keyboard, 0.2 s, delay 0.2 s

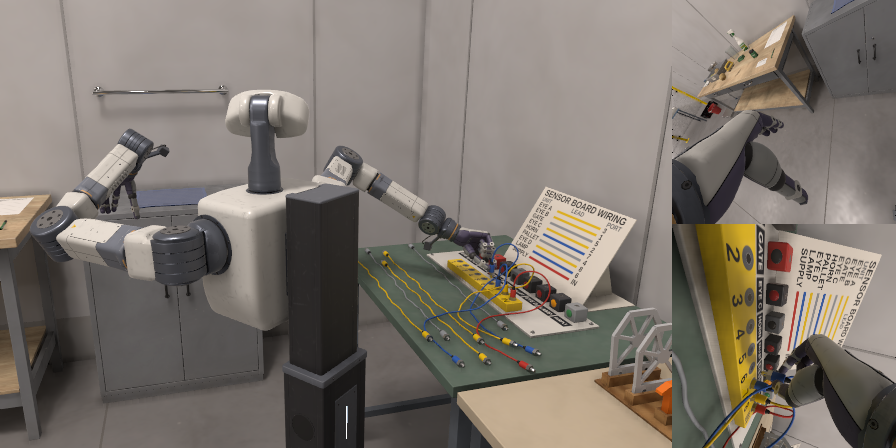R 467 620 1632, 45 56 -70, 84 0 54, 3, tips 17 34 124, 16 60 125, 6 45 63, -10 43 56, -22 42 51. L -591 432 1555, 0 100 0, 80 0 -59, 96, tips 15 12 123, 21 -106 124, 4 -106 125, -13 -107 122, -28 -104 102. Base. Camera 710, 0 29 96, 100 0 0

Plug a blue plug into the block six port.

R> x3
